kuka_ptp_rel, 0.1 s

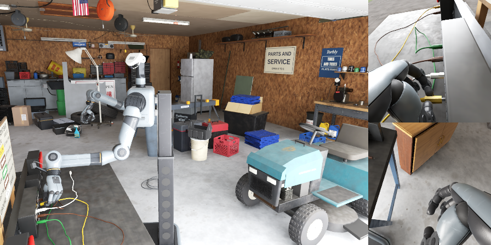R joints 16 57 -7 126 67 -100 49, 471 -256 1126, -41 21 -89, 91 -1 -43, 11, tips 17 27 107, 26 65 109, 6 44 75, -13 40 67. L joints 10 19 17 79 -21 -90 126, 467 593 925, 37 18 -91, 69 -71 14, 0, tips 14 -35 107, 25 -55 109, 6 -45 63, -14 -43 56. Torso joints 804. Base. Camera -86 1728 1597, -9 -97 -24, -100 9 1

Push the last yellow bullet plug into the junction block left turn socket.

R: PTP_REL {A1 0.10, A2 -0.03, A3 -0.10, A4 -0.09, A5 -0.03, A6 0.00, A7 0.00}
L: PTP_REL {A1 0.28, A2 0.10, A3 -0.05, A4 -0.48, A5 0.02, A6 0.15, A7 0.08}
L: GRIP(0.2)
